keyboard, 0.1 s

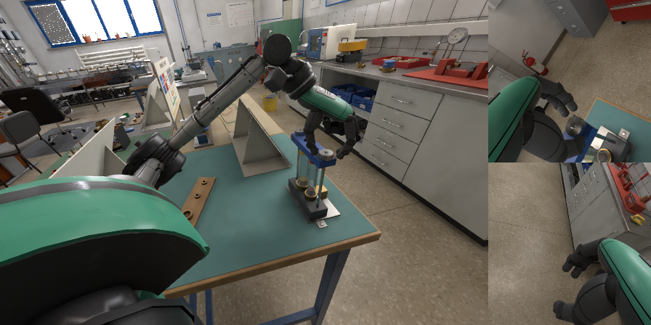R 540 110 -18, -1 100 -1, 32 1 95, 41, tips 15 19 124, 24 75 125, 6 74 125, -10 40 66, -21 39 59. L 155 226 343, 4 100 -1, -94 4 35, 35, tips 15 -22 124, 24 -72 125, 7 -72 125, -10 -40 66, -22 -39 60. Base. Head 49 29. Camera 449, -7 57 82, 99 11 0

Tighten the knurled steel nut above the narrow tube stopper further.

L> f1 q4 x1
